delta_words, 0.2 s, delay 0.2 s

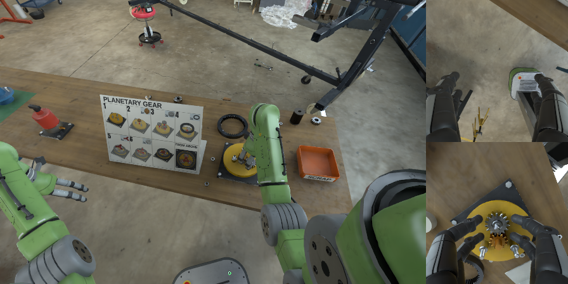R 160 676 422, 0 100 0, -71 0 -70, 49, tips 19 -32 146, 18 33 146, -18 32 146, -18 -33 147. L -515 627 234, 0 100 0, 97 0 23, 126, tips 18 74 147, 18 -74 147, -18 -74 147, -18 74 147. Base. Head -13 53. Camera 755, 0 80 60, 100 0 0

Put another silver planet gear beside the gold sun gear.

R up 34 near 1 tipaway 0 open 1t500500500m500500500r500500500 L right 0 tipaway 0 B500500500
